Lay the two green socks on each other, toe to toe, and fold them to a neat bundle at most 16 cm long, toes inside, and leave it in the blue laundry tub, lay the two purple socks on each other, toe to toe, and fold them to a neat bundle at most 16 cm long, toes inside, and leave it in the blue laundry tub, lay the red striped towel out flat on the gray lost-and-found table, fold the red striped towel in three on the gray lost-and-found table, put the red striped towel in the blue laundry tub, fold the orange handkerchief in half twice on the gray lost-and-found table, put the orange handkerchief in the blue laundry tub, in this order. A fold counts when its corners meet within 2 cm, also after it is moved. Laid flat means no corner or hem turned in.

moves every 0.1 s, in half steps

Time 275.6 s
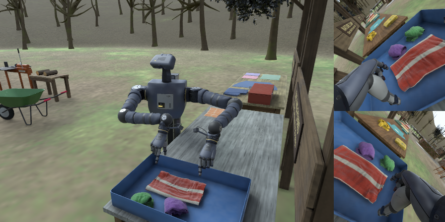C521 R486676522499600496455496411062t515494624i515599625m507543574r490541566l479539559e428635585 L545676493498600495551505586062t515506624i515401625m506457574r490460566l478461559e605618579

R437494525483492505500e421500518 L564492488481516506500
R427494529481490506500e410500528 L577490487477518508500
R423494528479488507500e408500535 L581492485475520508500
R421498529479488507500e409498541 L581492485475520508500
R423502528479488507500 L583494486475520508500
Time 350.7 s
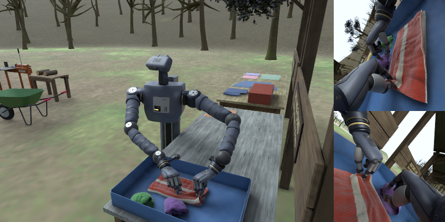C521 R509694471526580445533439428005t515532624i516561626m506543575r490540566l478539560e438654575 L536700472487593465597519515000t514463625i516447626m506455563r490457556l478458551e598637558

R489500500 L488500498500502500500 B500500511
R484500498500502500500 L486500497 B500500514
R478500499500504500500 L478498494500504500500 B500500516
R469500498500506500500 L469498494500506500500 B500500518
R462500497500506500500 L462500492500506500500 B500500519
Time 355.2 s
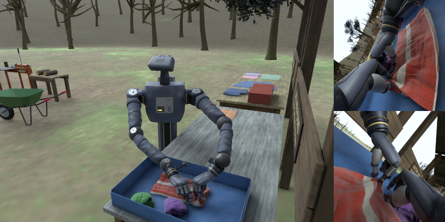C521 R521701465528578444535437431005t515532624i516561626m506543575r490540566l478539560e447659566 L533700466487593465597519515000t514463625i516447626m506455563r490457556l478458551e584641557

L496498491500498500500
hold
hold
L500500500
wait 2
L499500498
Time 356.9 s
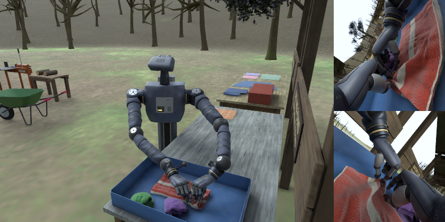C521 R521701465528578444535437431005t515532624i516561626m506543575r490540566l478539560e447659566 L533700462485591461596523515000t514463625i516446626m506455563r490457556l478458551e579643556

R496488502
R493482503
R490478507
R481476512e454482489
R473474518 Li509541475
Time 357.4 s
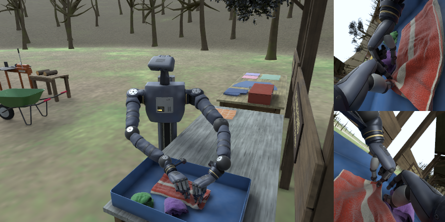C521 R519696466528578444535437431005t515532624i516561626m506543575r490540566l478539560e440656564 L533700462485591461596523515000t514463625i516446626m506455563r490457556l478458551e579643556

R464472524 L503502501t504471486i505528485m500500503r500501502l500501501
R461472530 L505502502499500498500t502497497i501501497m500501506r500501504l501502505
R457472531 L507502501501500497500t501516499i498478500m500501510r500503507
R459472531 L507504501501500497500t501519500i498477499m500501508r500502507l501501507
R466478523 L505504502t501521500i498477499m500500505r500501505
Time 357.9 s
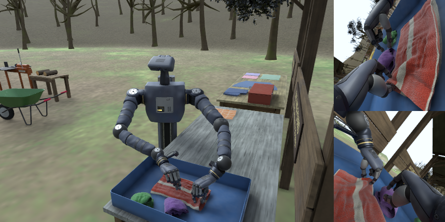C521 R508688474528578444535437431005t515532624i516561626m506543575r490540566l478539560e421653564 L534701462486591462597521515016t515474624i515430626m506457572r490460563l479461557e580643556

R477484516 L505504502499500498500t500509500i499493499m500500502r500500502l500501502
R489492509 L504502500t500502500i500500501r500500502l500500501
L505502502501500497500t500498500i500503500m500500501r500500501
L505502502i500502500
L506500499
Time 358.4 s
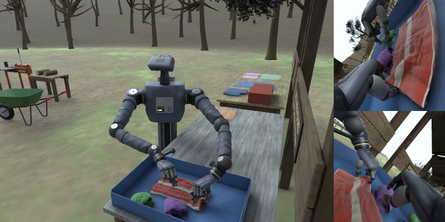C521 R505686476528578444535437431005t515532624i516561626m506543575r490540566l478539560e416652565 L536702462488592462597519515027t515482624i515424625m506457574r490460566l479461560e580643556

L506500499499500498500
L505500502
L505500502501500497500
L505498502501500497500
L504494500
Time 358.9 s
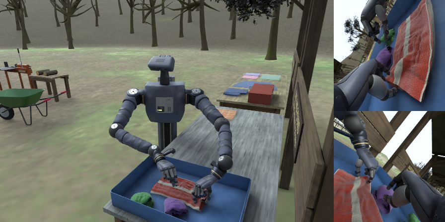C521 R505686476528578444535437431005t515532624i516561626m506543575r490540566l478539560e417652565 L537702463489592462597518515026t515482624i515424625m506457574r490460566l479461560e581642556

L505488502
L507482506
L508478509
L508476509
L508476509
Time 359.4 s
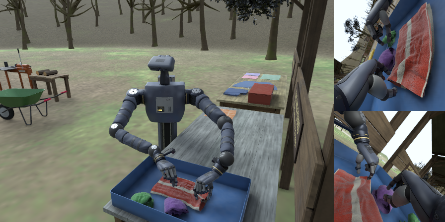C521 R505686476528578444535437431005t515532624i516561626m506543575r490540566l478539560e417652565 L539698464490592462597517516026t515482624i515424625m506457574r490460566l479461560e586640558

L505480507e517482504
L504484505
hold
hold
hold
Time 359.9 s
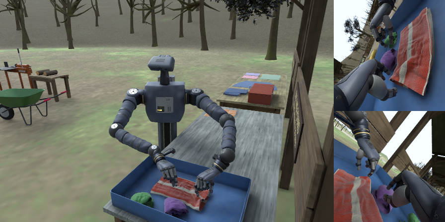C521 R505686476528578444535437431005t515532624i516561626m506543575r490540566l478539560e417652565 L540694465490592462597517515026t515482624i515424625m506457574r490460566l479461560e589638559

R491496504501494502500t500492500i499508500 L508494499497500499500
R477494508503488501500t500489500i499512500e467474499 L521486498495500498500
R460490513505482502500 L535474496490500498500
R449486517506474504500 L546466496488500497500
R441484519507470506500 L556462494488500497500
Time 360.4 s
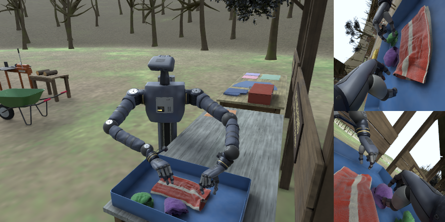C521 R497685479534580450546440434021t515522624i515573626m506543574r490540566l478539560e406644565 L547689464491589456598516514026t515482624i515424625m506457574r490460566l479461560e594636561

R437484520507468506500 L560462492486500497500
R436488518507468506500 L563468490486498497500
R439494515506468504500 L568474491485498495500
R440498512506468504500 L571480489485500495500e520492516
R441502510505468507500 L575484488486500497500e514496512
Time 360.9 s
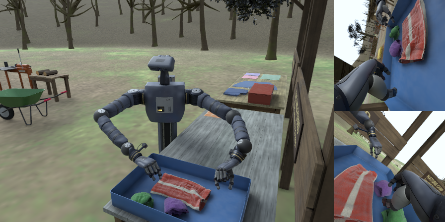C521 R480682484543584466566446448022t515521624i515573626m506543574r490540566l478539560e395627567 L566680461495583444598515513026t515482624i515424625m506457574r490460566l479461560e601634566

R445502508505470507500 L573484487486498497500e510500509
R451504508504474505500 L567488489486498497500e509500507
R464502507503480503500 L551490491488500498500
R475502507502486504500 L533494495493500499500
R488500503 L514498496
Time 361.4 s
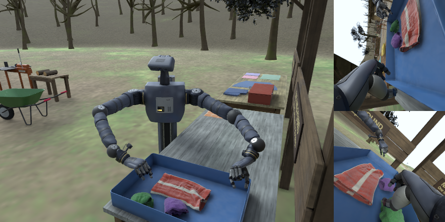C521 R469683487545587478578450463022t515521624i515573626m506543574r490540566l478539560e394622567 L582677458497576435598515512026t515482624i515424625m506457574r490460566l479461560e603634567

L504498498499500498500
hold
hold
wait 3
R503500501
hold
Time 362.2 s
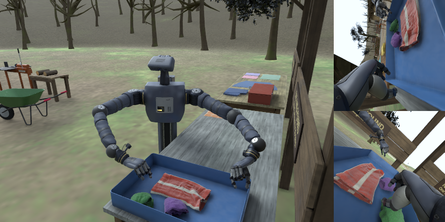C521 R469683487545587478579450463022t515521624i515573626m506543574r490540566l478539560e394622567 L582677458497576435598514512026t515482624i515424625m506457574r490460566l479461560e603634567

hold
hold
R503502503501504502500 L487500505503500503500t500492500i500508500
R507504506502508506500 L468502511508498508500t499489500i500512500
R514506512505514511500 L445502519513498514500t500489500i501512500
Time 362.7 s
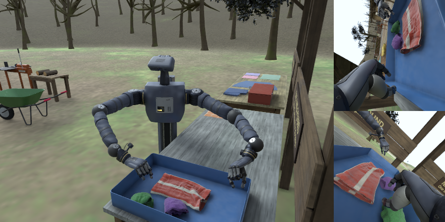C521 R470684488541588478578453459022t515521624i515573626m506543574r490540566l478539560e394621567 L577677459495578438598517513014t515474624i515433625m506457574r490460566l479461560e603634568

R518508516505522517500 L427502527517498519500t500497499i501504499
R521510519506526519500 L417504529519496520500t501485496i502515496m500500498r500499498l500500498
R523510518506526519500 L411504531520496522500t500498500i500502500m500499500r500499500l500501500e504502505
R526512519506526519500 L409504530521498524500m500500501
R523514518505526522500 L409504530521498524500t500499500i500501500m500500501r500500501l500500501
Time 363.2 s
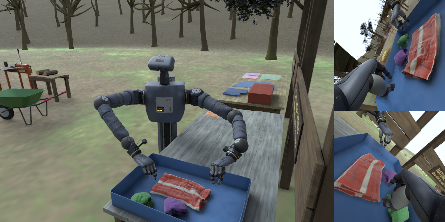C521 R475687493519595476573470438022t515521624i515573626m506543574r490540566l478539560e399607565 L553678468479586453592534521005t515468624i516439625m506456574r490459566l478462559e604636569

R520514517505526522500 L409506530521498524500t502483494i503517493m500500497r500500498l501499498e491510495
R520514517506524519500 L412506529518498523500t500497499i500503499m500500499r500501500l500499500e491506493
R519516514507520517500 L415510525516498522500t501493498i501506498m500500498r500500498l500500498
R515520511505514513500 L417514520514500518500t499509503i498490504m500500502r500500501l500500501
R511524506504508509500 L419520515512502517500r500500501
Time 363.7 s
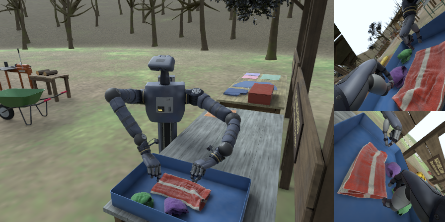C521 R479692496501598479564483425022t515521624i515573626m506543574r490540566l478539560e418593561 L530681475464587466584546528000t516461622i517446623m506456573r490460564l478461558e600639567

R510526502505502507500e527508491 L420520510509502516500
R506520499 L422522511509500516500t500503501
R504512500503500501500 L424522511508500514500i500499500e466524486
R503506501 L427520512508502514500e464524487
L433518511505502513500e462534492
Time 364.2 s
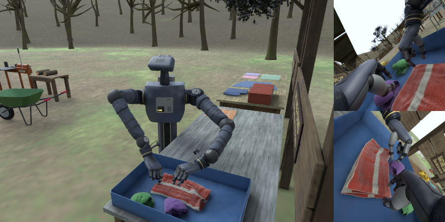C521 R481696497497598482563487424022t515521624i515573626m506543574r490540566l478539560e422595559 L506687478450583474577556532006t515468624i516438626m506456574r490460566l479461559e591647563

L449516509505500511500e469534498
L467510505503500507500e478524499
L486504502
hold
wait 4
R498500501
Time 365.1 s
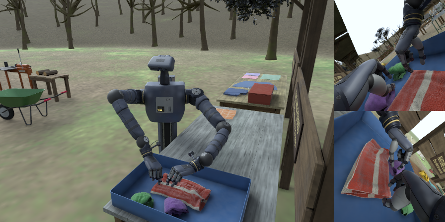C521 R481696497498598482563487424022t515521624i515573626m506543574r490540566l478539560e422595559 L500689479446581476574559533006t515468624i516438626m506456574r490460566l479461559e586652562

hold
hold
hold
R500504500 L492506501
R500508500e488516498 L481514502
R500514500e490524496 L471524499
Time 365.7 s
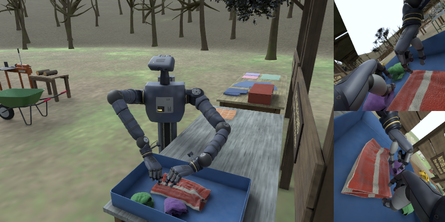C521 R481697497498598482563487424022t515521624i515573626m506543574r490540566l478539560e421597559 L498690479446581476574559533006t515468624i516438626m506456574r490460566l479461559e584653562

R500520500e494522496 L467530499
R502520499e494524496 L466532501
R502520499e492524497 L472530501
R502514499e492522497 L480526500
R502510499t500505500i500495500e488522498 L487522501
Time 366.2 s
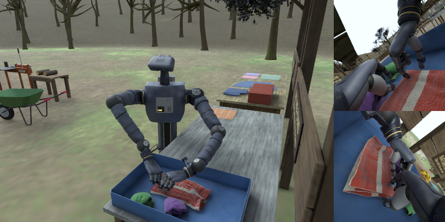C521 R481702497498598482563487424022t515521624i515573626m506543574r490540566l478539560e419603558 L490698479446581476574559533006t515468624i516438626m506456574r490460566l479461559e576658561

R502506499i500494500 L494518501
R504502498497500499500t500505500i500494500 L496512500
R505500496t500504500i500493500e489516500 L497506499
R503500497499500498500t500504500i501493500e487516501
R503500497499500498500t500504500i501493500e489516500
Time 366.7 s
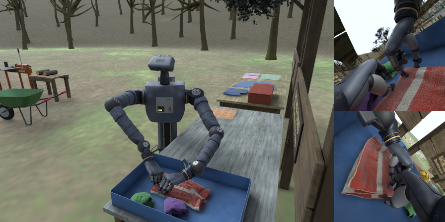C521 R482703496498598480563486424011t515528624i515565626m506543574r490540566l478539560e417607558 L489701479446581476574559533006t515468624i516438626m506456574r490460566l479461559e574659561

R503500497497500499500t500504500i501493499
R503500497497500499500t500504500i501492499
R505500496t500504500e492516501
R504500494499500498500t500505500i501494500e490516502
R502500495498500496500t500505500i500495500e494510501
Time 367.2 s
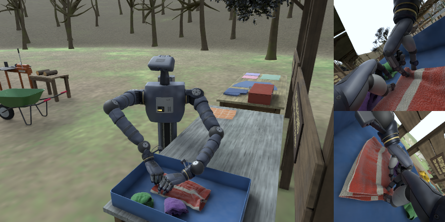C521 R483703494499598479563484424003t515532625i516557626m506543574r490540566l478539560e414611558 L489701479446581476574559533005t515468624i516438626m506456574r490460566l479461559e574659561

R503498497497500497500t500506500i500494500e498504501 L500500500
R503500497t500507500i500494499e502504499
Rt500507499i501493498
Rt501509499i501493498
Ri501496499
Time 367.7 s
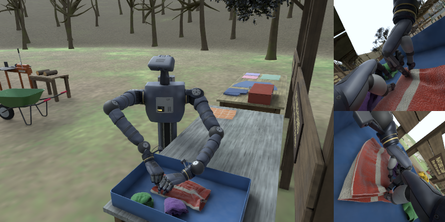C521 R483703494501597477563482424000t514536626i516554626m506543574r490540566l478539560e414612558 L489701479447581476574559533005t515468624i516438626m506456574r490460566l479461559e574659561

Rt502520493i503482493m500500498r500501498l501500498
Rt505534484i507467483m500500497r500500497
Rt506542476i509458474m500500497r500500497l501500497 Lt499502500
R500498500m500500497r500500497
R498494501m500500497r500500497l501500497
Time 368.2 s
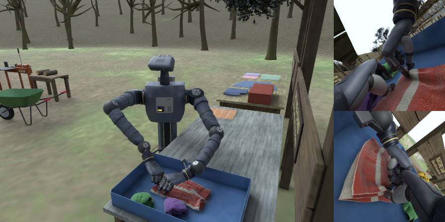C521 R484702494501597477563482424000t514538625i516554626m506543571r490540563l479539557e414612558 L489701479446581476574559533006t515468624i516438626m506456574r490460566l479461559e574659561

R496490502t506541477m500500497r500500497
R496488502m500500497r500500497l500500498
R498488501m500500497r500500497l500500498
R498490501m500500497l500500498
Rm500500497r500501498l500501498
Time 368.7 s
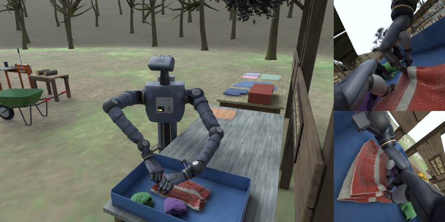C521 R483700494501597477563482424000t514538625i516554626m506543566r490540559l479539553e414609559 L489701479446581476574559533006t515468624i516438626m506456574r490460566l479461559e574659561

hold
Rm500501498r500501499l500501499 Lt500501501
Rr500501499l500501499
Rm500501499
R502500504r499501499l500501499
R501502506r499501499
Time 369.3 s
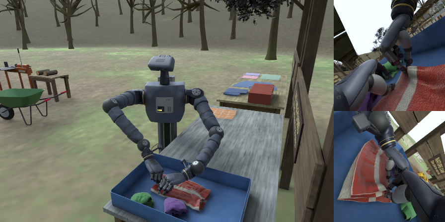C521 R483700494501597477563482424000t514538625i516554626m506545563r490542557l478542551e413609559 L489701479446581476574559533006t515468625i516438626m506456574r490460566l479461559e574659561

R500504511
R501504513r500502499
R503502512
R504502514
R501502513t506541477
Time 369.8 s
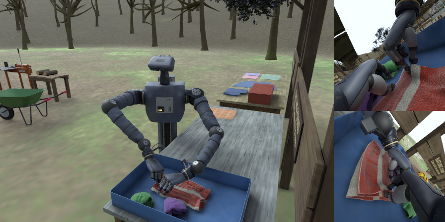C521 R484700498501597477563482424000t514538625i516554626m506545563r490543556l478542551e412610559 L489701479446581476574559533005t515468625i516438626m506456574r490460566l479461559e574659561

R499502507 Lt499502500
R500502504
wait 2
Lt499502500
hold
R500496500
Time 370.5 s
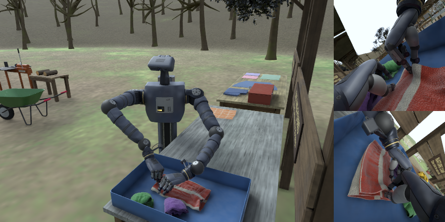C521 R483701498501597477563482424000t514538625i516554626m506545563r490543556l478542551e411611559 L489701479446581476574559533006t515469624i516438626m506456574r490460566l479461559e574659561

R501494502 Lt499501500
R500492504
R501490506
R502492510
R505496513
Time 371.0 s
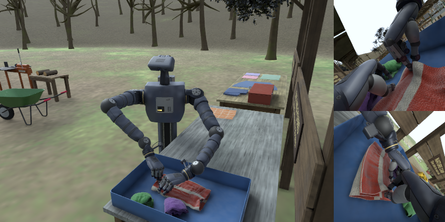C521 R484699500501597477563482424000t514538625i516554626m506545563r490543556l478542551e410609560 L489701479447581476574559533006t515469624i516438626m506456574r490460566l479461559e574659561

R505500511
R503500507 Lt499501500
Lt499500500
Lt500499500
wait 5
R499502503t506540478i508460476
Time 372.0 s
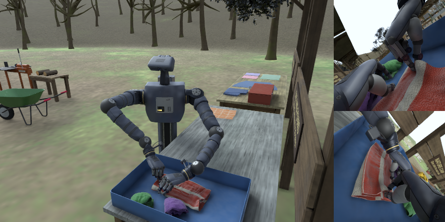C521 R485699501501597477563482424000t514538625i516554626m506545563r490543556l478542551e410610560 L489702479446581476574559533006t515468624i516438626m506456574r490460566l479461559e574659561

R497502503503500501500t504526487i505473486m500500503r500498502l500499501
R497504503503500503500t501500497i500502498m500500506r500499504l501498505e500500500
R497504503503500503500t501484499i499518499m500498508r500498509l501497506e500502500
R498504505503500503500t501482500i499521499m500499508r500499505l501498507e500502500
R497502503t500483501i498519500e502496499
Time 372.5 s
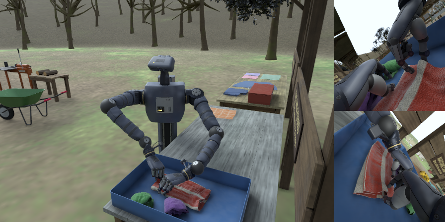C521 R484700502499598480563485424013t515527624i516567625m506543571r490541563l479539557e410610560 L489702479446581476574559533006t515468624i516438626m506456574r490460566l479461559e574659561

R497502503503500503500t500493500i499507500r500500502l500500502
R497500503503500503500t500499500i499500500
R497500503503500503500r500500502
R497500503503500503500r500500502
R497500503i500499500r500499501
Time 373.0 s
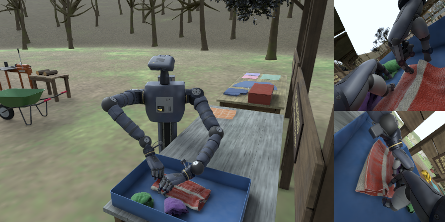C521 R483700503496598483564489424023t515521624i515573625m506543574r490541566l479539559e412607559 L489702479446581476574559533006t515468624i516438626m506456574r490460566l479461559e574659561

R495500504503500503500
R495500504503500503500
R499498503e511484500
R500492504501500502500e509484501 L502494499
R499484503 L502488499
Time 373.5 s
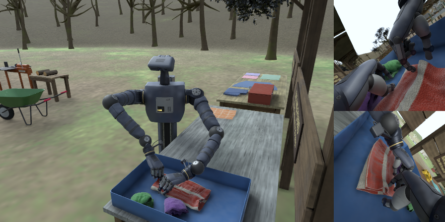C521 R482699505494599485564492423022t515521624i515573625m506543574r490540566l479539559e414603559 L489701479446581476574559533006t515468624i516438626m506456574r490460566l479461559e574659561

R500478500499500498500 L504480498
R499474498498500496500 L506474499
R496472495498496494500 L512470497
R492476491496490491500 L518470497
R485482480494486485500 L530470498
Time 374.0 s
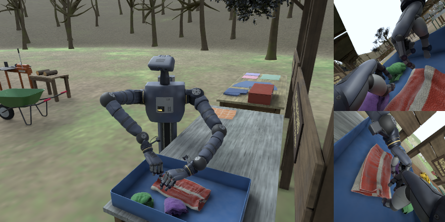C521 R481692503501598482567486427022t515521624i515573625m506543574r490540566l479539559e410600561 L493694478447581476574559533006t515468624i516438626m506456574r490460566l479461559e578655561

R478488474494482481500 L536468498
R477488471492478477500 L540468496
R477488471492478477500 L540468498e532476504
R476490469493478479500 L541468500
R479490470493478479500 L540468498
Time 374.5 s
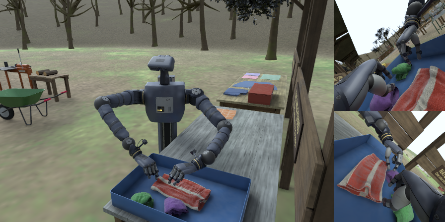C521 R476689494525594478575467443022t515521624i515573625m506543574r490540566l479539559e400607565 L504685478446581476574559533006t515468624i516438626m506456574r490460566l479461559e587650562

R482492477495482483500 L533476497
R487494484495488487500 L522482500
R492498492497494493500 L511490500
hold
L500500500
hold
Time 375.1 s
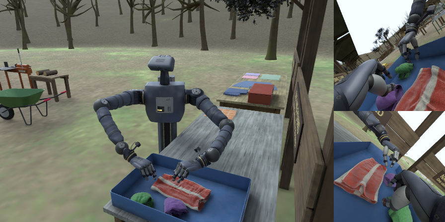C521 R474688491534591478577459450022t515521624i515573625m506543574r490540566l479539559e398611565 L508681478446581476574559533006t515468624i516438626m506456574r490460566l479461559e590648563

R503500501
R508502508501502502500
R517508519
R526512530503504503500
R532516539504504505500
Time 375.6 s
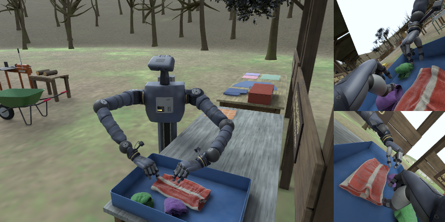C521 R478690496532592479576462448022t515521624i515573625m506543574r490540566l479539559e397612565 L508681478446581476574559533006t515468624i516438626m506456574r490460566l479461559e590648563

R535516542502504506500
R534516540502504506500
R532518530503504503500
R528522519
R521524508501500502500
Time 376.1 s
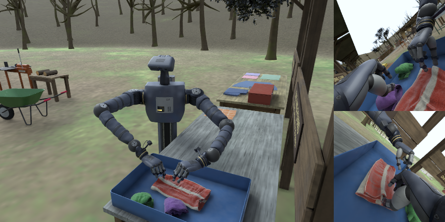C521 R486695504528594480576465445022t515521624i515573625m506543574r490540566l479539559e397618565 L508681478446581476574559533006t515468624i516438626m506456574r490460566l479461559e590648563

R512524497
R508520492
R502518495
R500512496
R499506498
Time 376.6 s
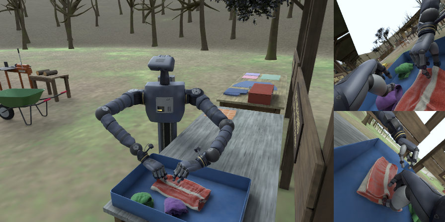C521 R488700503528594480576466445022t515521624i515573625m506543574r490540566l479539559e399623564 L508681478446581476574559533006t515468624i516438626m506456574r490460566l479461559e590648563

R498500501
R494492502
R493484505
R493480509
R494478518
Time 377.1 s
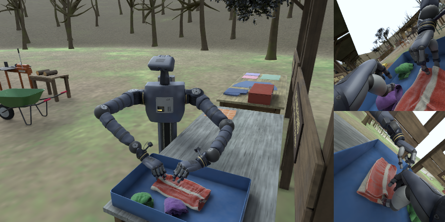C521 R486697504527594480576466445022t515521624i515573625m506543574r490540566l479539559e398620565 L508681478446581476574559533006t515468624i516438626m506456574r490460566l479461559e590648563

R499478524
R505482528503500503500
R509488527505498507500
R515498526507494510500
R519504524510494513500
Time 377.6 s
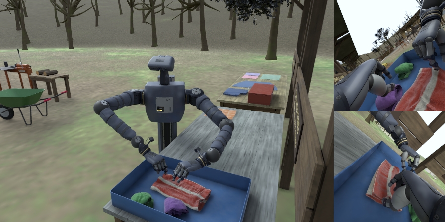C521 R488694512523596484579472446022t515521624i515573625m506543574r490540566l479539559e398613565 L508681478446581476574559533006t515468624i516438626m506456574r490460566l479461559e590648563

R514506518509494511500
R510504513506496508500
R505502507502498506500
R501500502
hold
hold
